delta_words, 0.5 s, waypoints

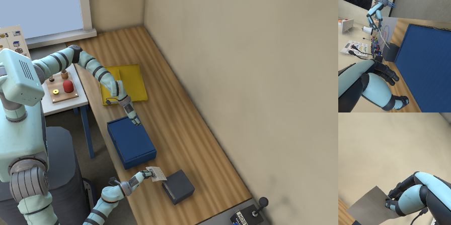R 65 1210 552, 74 50 45, 43 -87 25, 0, tips 13 33 103, 19 41 105, 3 41 105. L -19 1233 860, 40 91 14, -46 6 89, 34, tips 13 -16 104, 18 -62 105, 4 -63 105. Base. Camera 1376, 10 80 60, 99 -12 0

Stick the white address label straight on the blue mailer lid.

R left 70 away 100 ccw 2t502513495i498492496m501495498 L away 1 close 1t500500500i500500500m500500500 B500501500
